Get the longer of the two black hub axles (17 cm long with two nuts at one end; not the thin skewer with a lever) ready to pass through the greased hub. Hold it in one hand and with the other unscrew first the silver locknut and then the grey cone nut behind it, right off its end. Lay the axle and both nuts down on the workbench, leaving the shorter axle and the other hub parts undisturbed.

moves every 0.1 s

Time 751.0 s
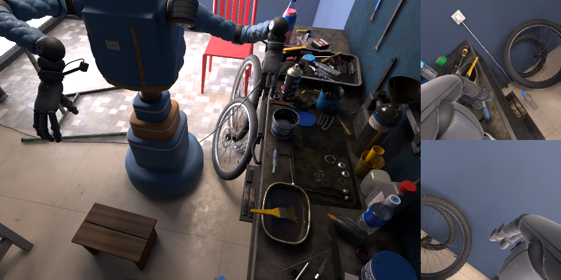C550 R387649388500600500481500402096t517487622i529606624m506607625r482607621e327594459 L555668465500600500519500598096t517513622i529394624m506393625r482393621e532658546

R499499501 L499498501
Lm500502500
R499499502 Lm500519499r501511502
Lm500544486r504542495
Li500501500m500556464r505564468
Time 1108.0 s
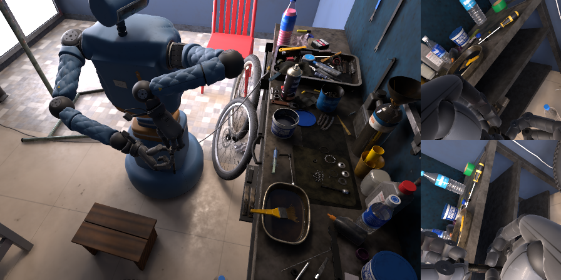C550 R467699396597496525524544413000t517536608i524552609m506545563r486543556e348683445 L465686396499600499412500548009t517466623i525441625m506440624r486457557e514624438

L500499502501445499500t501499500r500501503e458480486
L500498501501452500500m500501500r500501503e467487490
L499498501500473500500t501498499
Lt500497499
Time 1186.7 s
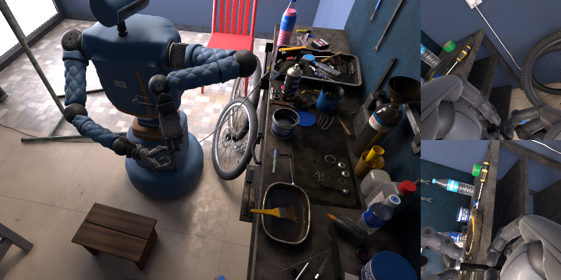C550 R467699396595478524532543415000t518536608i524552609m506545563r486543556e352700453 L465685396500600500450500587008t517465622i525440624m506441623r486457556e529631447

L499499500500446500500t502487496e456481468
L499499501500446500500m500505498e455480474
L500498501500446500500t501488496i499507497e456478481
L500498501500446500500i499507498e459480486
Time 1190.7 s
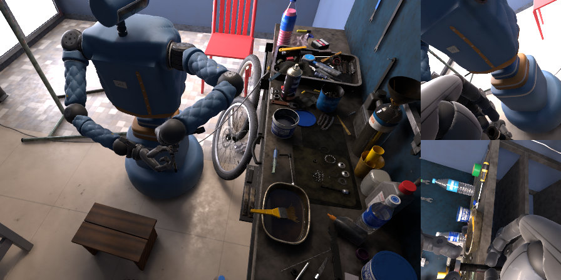C550 R467699396595478524532543415000t518536608i524552609m506545563r486543556e352700454 L466685396499600501538501407025t517474624i525433625m506433624r487460567e517643433

L499499501499545499500e469488483
L499499501499542499500e471473490
L499497501499543499500e470463497
L499497501499547500500e472466498
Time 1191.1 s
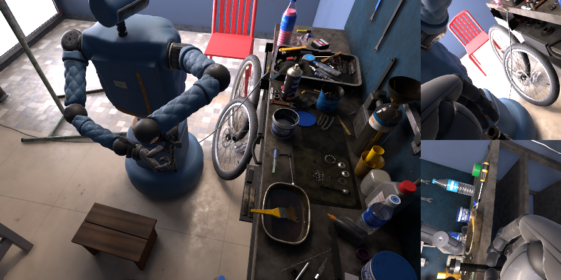C550 R467699396595478524532543415000t518536608i524552609m506545563r486543556e352700453 L465685396500600500471500404025t517474624i525433625m506433624r487460567e505632429

L499498501499536500500e480478499
L499499501500516500500
L500499501500504500500
hold
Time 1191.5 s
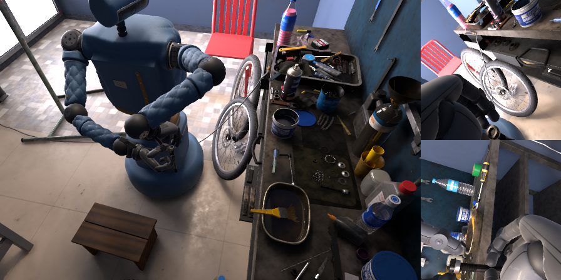C550 R467699396595478524532543415000t518536608i524552609m506545563r486543556e353700454 L466685396500600500449500414025t517474624i525433625m506433624r487460567e501626429

Lt500499500
Lt500495500i500505500m500504500
L499499501499498500500
Lt500495500m500504500
Lt500496500i500504500m500504500
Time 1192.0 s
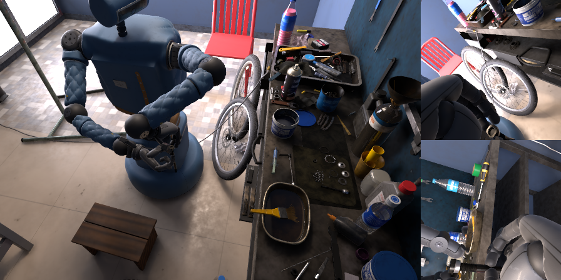C550 R467699396595478524532543415000t518536608i524552609m506545563r486543556e352700454 L465685396500600500451500413017t517470624i525437625m506436624r487460567e501626429

L500498502500486500500i500503500m500504500
L500498502500463500500t500497499m500501500e508505502
L500499502500450500500t501489496i500505498m500503498r500500497
L500498502500447500500t502482494i499507497m500506497
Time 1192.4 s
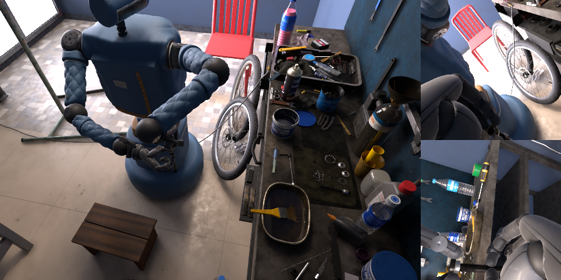C550 R467699396595478524532543415000t518536608i524552609m506545563r486543556e353700454 L466685396500600499495499400011t517467623i525440625m506439624r487460566e505628430

Rt504515494 L500498503500446500500t502485495m500506497r500500497
L500498503500446500500r500500497e537516518
L499498503500446500500t502487495i499507498m500507497r500500497e540520522
L499498502500446500500
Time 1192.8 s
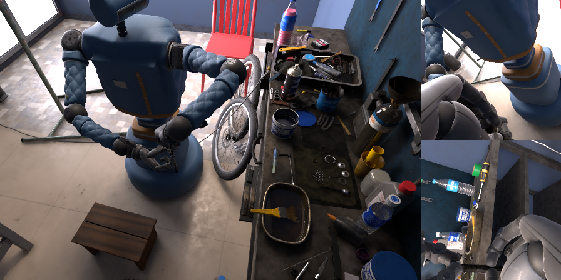C550 R467699396595478524532543415000t517536607i524552609m506545563r486543556e352700454 L466685396501600500570499429008t517464622i525441624m506439624r487460562e522634439

L499498502500446500500r500500497
L499498503500446500500
L499498502499449501500t501488496r500499497e528508533
L499498502499454501500
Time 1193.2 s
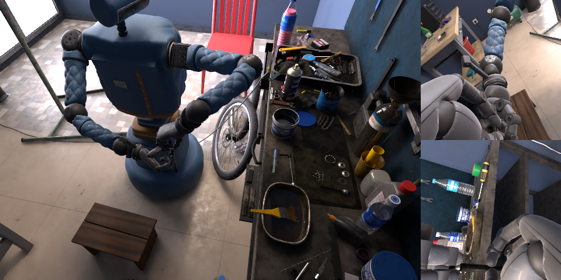C550 R467699396595478524532543415000t517536608i524552609m506545563r486543556e352700454 L466685397501600500600499493008t517464622i525440624m506439624r487460559e536638454

L498498502500458501500
L498499501500461500500t501489496m500506497r500499499
L498499501500463500500
L499498501500464500500e504505505
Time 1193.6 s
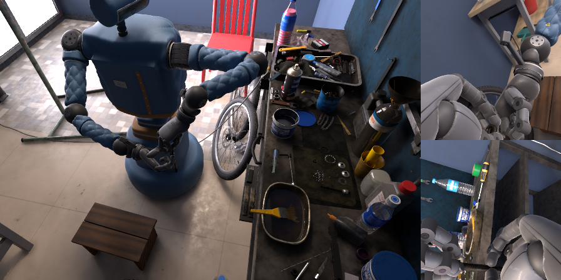C550 R467699396595478524532543415000t517536608i524552609m506545563r486543556e353700454 L465685397501600500581500559008t517464622i525441624m506439623r487458557e542641462

L499498501500463501500
L499499501500462500500e497500494
L499499501500462500500t501487496m500507498r500499499
L499499500500460500500
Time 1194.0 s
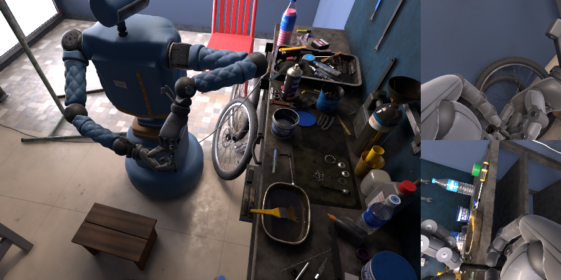C550 R467699396595478524532543415000t517536608i524552609m506545563r486543556e352700453 L465685397500600500536500593007t517464622i525441624m506440623r487458557e541641461

L499498500500457500500
L498499501500454500500
L498500501500451500500
L499499500500448500500t500490497e460474466
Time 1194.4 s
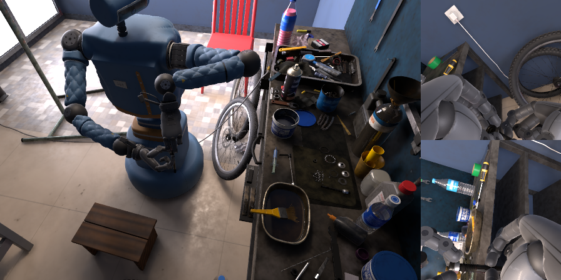C550 R467699396595478524532543415000t517536608i524552609m506545563r486543556e352700453 L465685396500600500468500595007t517464622i525441624m506440624r486457556e530632449

L500499500500447500500m500506498
L500499500500446500500t500490497i500506498m500505498e456483471
L499500500500446500500t501490497i500505498e457480478
L499499501500446500500e456478484
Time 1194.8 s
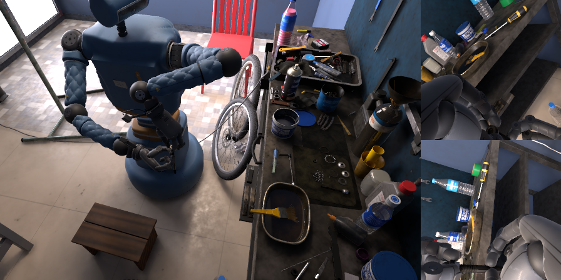C550 R467699396595478524532543415000t517536608i524552609m506545563r486543556e353700454 L465685396500600501414499551008t516465623i525442624m506440624r486457556e512622437

L500498501499445499500t501491497i500504499e461484487
L500499501499458499500m500504498e473492491
L500499501500481500500
hold
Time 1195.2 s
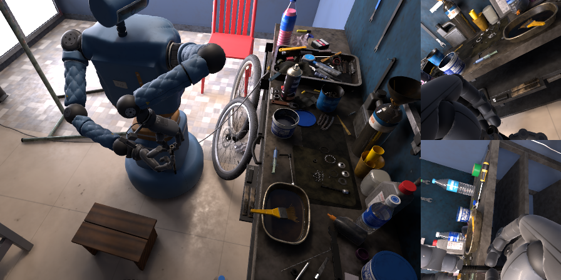C550 R467699396595478524532543415000t517536608i524552609m506545563r486543556e352700453 L465685396500600500401500484008t516465623i525441624m506440623r486457556e501617434

hold
hold
L499500501499500500500t501495499i500502499m500502499
Lt500501500i500501500m500501500
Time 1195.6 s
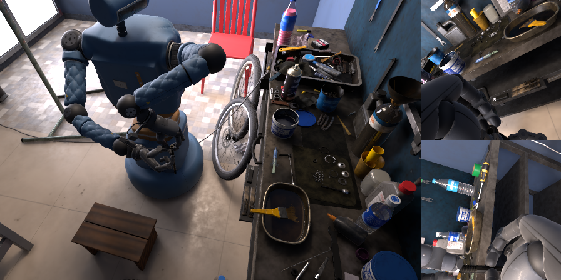C550 R467699396595478524532543415000t517536608i524552609m506545563r486543556e352700453 L465685396500600500401500484008t516465623i525441624m506440623r486457556e501617434

Li500499500m500499500
L499499502500504500500t500501500i500498500m500498500
L499499502500523500500t500501500i500497500m500497500
L499498501500543500500t500502500i500497500m500497500e519498511
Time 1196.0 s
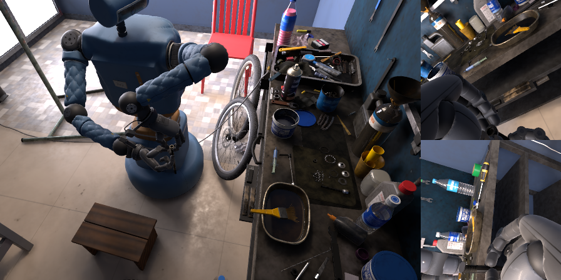C550 R467699396595478524532543415000t517536608i524552609m506545563r486543556e352700453 L465685396500600500400500508014t516468623i525439624m506437623r486457556e503617435

L499498502500553500500t500504500i500496500m500496500
L499498502500554500500t500504499m500498500e536506519
L499498502500554500500t500502500e543517521
L499498503500554500500t500502500i500498500r500501505
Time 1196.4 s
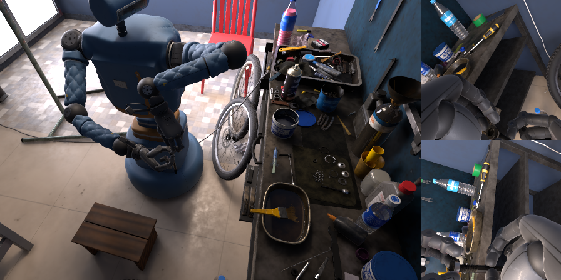C550 R467699396595478524532543415000t517536608i524552609m506545563r486543556e353700454 L465685396500600500439500579020t516472623i525435624m506435623r486457556e519620444

L499499502499553500500t501501501i500498500m500499501
L500498502499551500500t501501501r500501505
L500498502500548500500r500501505
L500498502500545500500t500501500m500499500r500501505
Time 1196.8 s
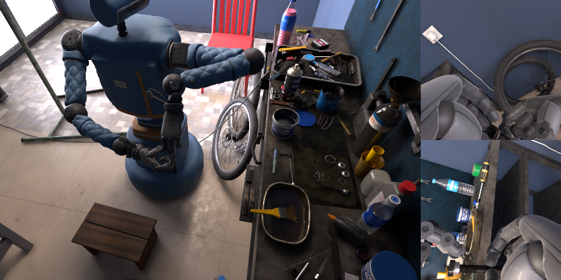C550 R467699396595478524532543415000t517536608i524552609m506545563r486543556e352700454 L465685397500600500510500599023t517473624i525434624m506434624r487459563e537634456

L500499501500543500500r500501504
L500499501500541500500
L500499501500539500500
L500498501499538500500
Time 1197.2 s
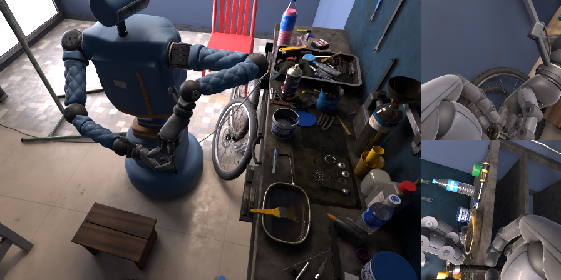C550 R467699396595478524532543415000t517536608i524552609m506545563r486543556e352700454 L465685397500600500566500575024t517474623i525433624m506433624r487459566e542643462

L500498501499539500500r500500501
L501498501499539499500e494505486
L500499502500541499500
L500500502500543500500
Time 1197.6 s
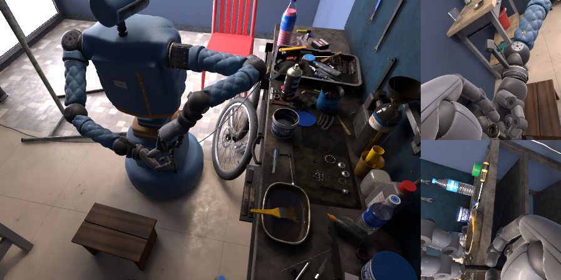C550 R467699396595478524532543415000t517536608i524552609m506545563r486543556e352700453 L466685397500600500597500524024t517474623i525433624m506433624r487459567e540645458

L500498501500545500500
L500498501500549499500
L499499501499553499500e467492462
L499499501499555500500
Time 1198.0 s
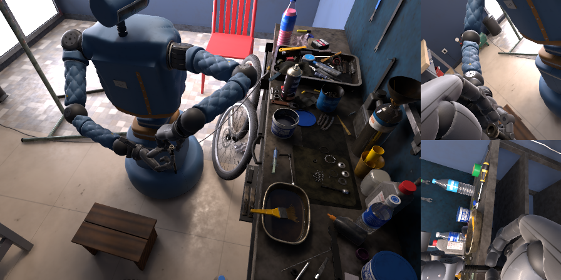C550 R467699396595478524532543415000t517536608i524552609m506545563r486543556e352700454 L466685396500600500591500459024t517474623i525433624m506433624r487459567e530643445

L499498501500555500500
L499499500500554499500e460495469
L499499500499553499500
L500498501499551499500e466492480
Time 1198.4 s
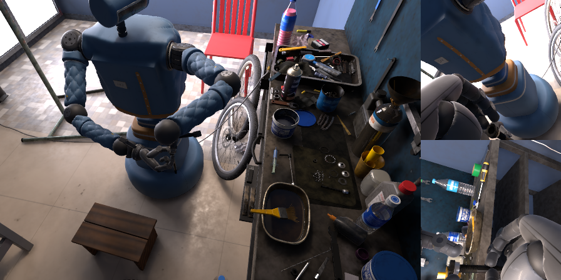C550 R467699396595478524532543415000t517536608i524552609m506545563r486543556e352700453 L466685396499600500523500403024t517474623i525433624m506433624r487459567e515641432

L499499501499549499500e468475488
L499498501499550499500e468464495
L499498501499549498500e472468498
L499498501500531499500
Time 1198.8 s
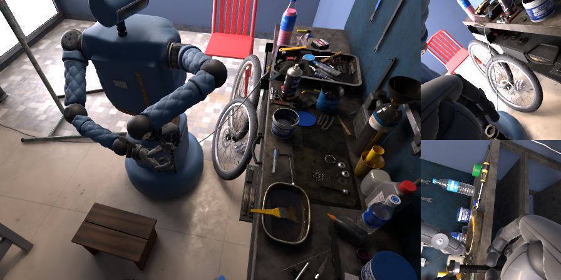C550 R467699396595478524532543415000t517536608i524552609m506545563r486543556e352700454 L465685396500600500453500412024t517474623i525433624m506433624r487459567e502628429

Le492494499
hold
L499498501499500500500
Lt500497500i500502500m500502500
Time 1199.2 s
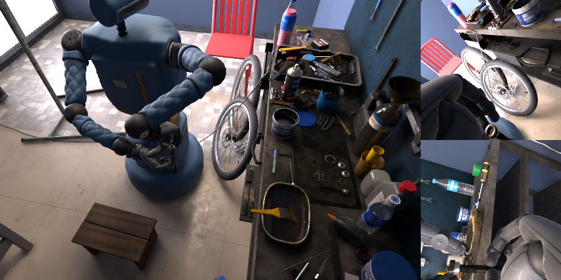C550 R467699396595478524532543415000t517536608i524552609m506545563r486543556e353700454 L465685396500600500450500413024t517474623i525433624m506433624r487459567e501626429

L499498502t500495500i500504500m500504500
L500497503m500504500
Rt506515494 Lt500496500i500504500m500504500
L499498502499496500500t500496500i500504500m500504500
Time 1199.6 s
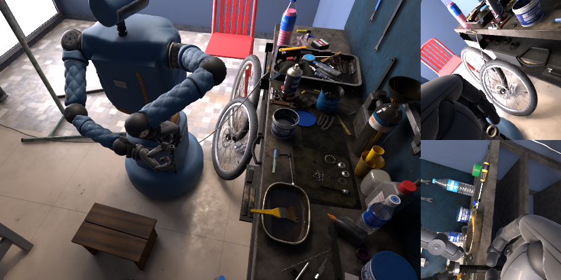C550 R467699396595478524532543415000t517536608i524552609m506545563r486543556e353700454 L466685396500600499451500413015t517469624i525438624m506437624r487459567e502626429

L499499502499477500500t500497499i500501500m500501500r500500499
L500499502500456500500t501488496i500505498m500505498r500500497e511508502
L501499502500447501500t502485495i500506498m500506497e518505507
L500498502500446501500t502485495i499507497m500506497r500500497
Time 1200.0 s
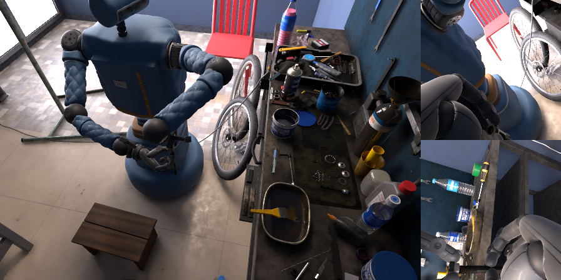C550 R467699396595478524532543415000t517536608i524552609m506545563r486543556e353700454 L466685396500600499514499401009t517465622i525439624m506440623r487459564e507628431

L500498503500446501500t502484494i499508497m500507497r500500497e533514514
L500498503500446501500t502483494i499509497r500500497e540520520
L500498503500446500500r500500497e540522523
L499498502500446500500t503483494i499509497m500508497r500500497
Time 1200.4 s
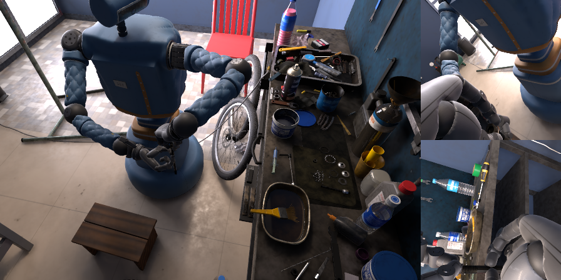C550 R467699396595478524532543415000t517536608i524552609m506545563r486543556e352700454 L466685397501600499576499435008t516464622i525440624m506440623r487459561e524635441

L498498502500446501500t503484494
L498498503500447501500m500507497r500499497e530507534
L499498503500452501500t503485495
L499498502499457500500t502486495i499508497r500499498
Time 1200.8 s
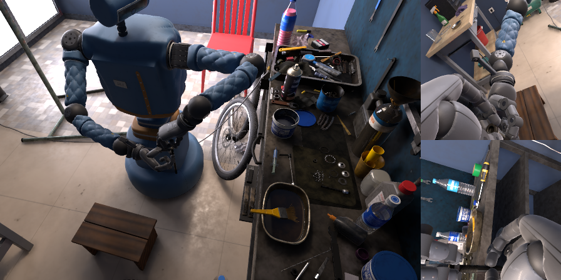C550 R467699397595478524532543415000t517536608i524552609m506545563r486543556e353700454 L466685397500600499599500517008t517464622i525440624m506440623r487458558e538639456

L498498501500459500500t502487496i499508498m500506498r500499499
L498498502500461501500r500499499
L498498502500463501500i499507498m500505498
L499498502500464500500t502488496e502503503
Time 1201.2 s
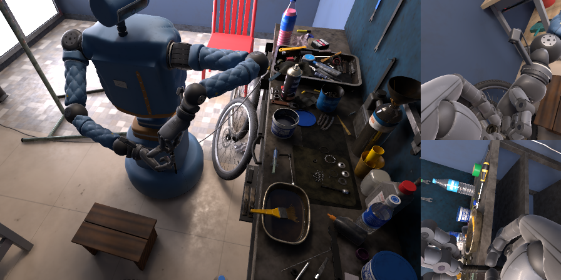C550 R467699396595478524532543415000t517536608i524552609m506545563r486543556e353700454 L465685397500600499573501568008t517465623i525440624m506440624r486457557e542642463

L499499501500463500500t502489496i500506498m500504498
L499499501500463500500t502490497e496499492
L498498501500461500500t501491497
L498499501500458501500
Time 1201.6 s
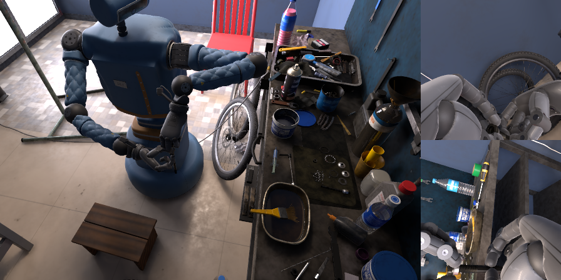C550 R467699396595478524532543415000t517536608i524552609m506545563r486543556e353700454 L465685397500600499531500595008t517465623i525440624m506440624r486457557e541641460

L498498500500456501500t501490497
L499498500500453500500
L499498500500450500500
L499499500500448500500
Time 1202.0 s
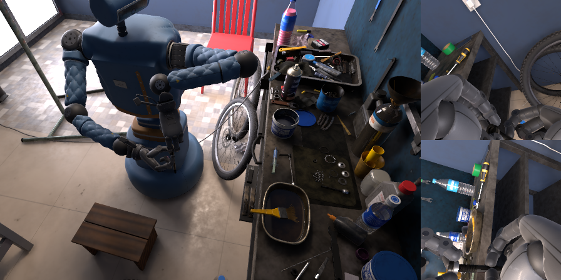C550 R467699396595478524532543415000t517536608i524552609m506545563r486543556e353700454 L465685397500600499461501592009t517465623i525440624m506440624r486457557e529632448

L499499500500446500500e457479468
L499499501500445500500e454476474
L499498501500446500500e455473482
L500498501500446500500e461479487
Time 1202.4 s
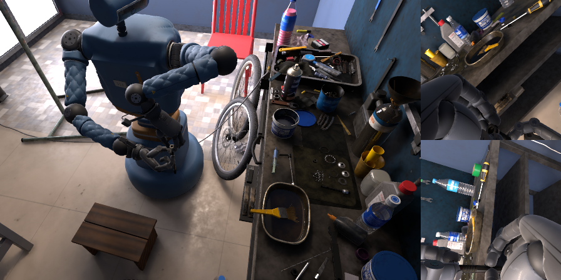C550 R467699396595478524532543415000t517536608i524552609m506545563r486543556e353700454 L465685396500600499406500534009t517465623i525440624m506440624r486457557e510621437

L501499501500448500500e465485490
L500499500500467500500
L499498501499488500500
Lt502492498i500505499m500503499
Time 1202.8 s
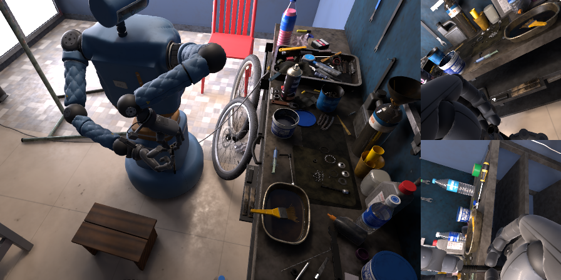C550 R467699396595478524532543415000t517536608i524552609m506545563r486543556e352700453 L465685396500600499401500483009t517465623i525440624m506440624r486457557e501617434

Lt501494498i500504498m500502499
Lt501495499i500503499
L499499501501501501500t500498500i500501500m500501500
Lt499500500i500499500m500499500
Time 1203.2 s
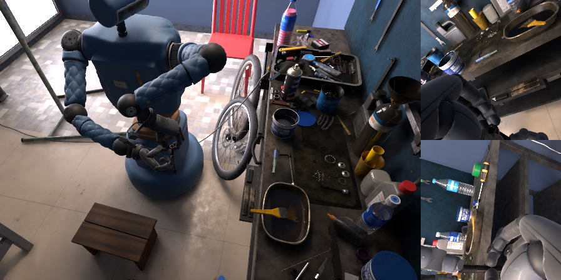C550 R467699396595478524532543415000t517536608i524552609m506545563r486543556e352700453 L465685396499600500401499484010t517466623i525439624m506440624r486457557e501617434

L500498501501500500500t500501500i500499500
L499498501500502500500i500498500m500498500
L499499502500521500500t500502500i500498500m500497500
L499499502500542500500t500504499i500496500m500496500e518497511
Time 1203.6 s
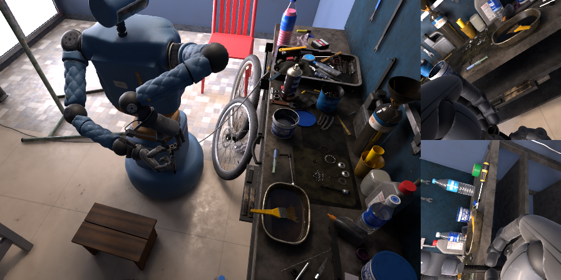C550 R467699396595478524532543415000t517536608i524552609m506545563r486543556e352700453 L465685396499600501400499507015t517468623i525437624m506438624r486457557e503617435

L499498502499552500500
L499498502499554500500t500503500m500498500r500500501
L499499502500554500500m500498500r500501505
L499498502500554500500t500502501i500499501m500498501r500503506
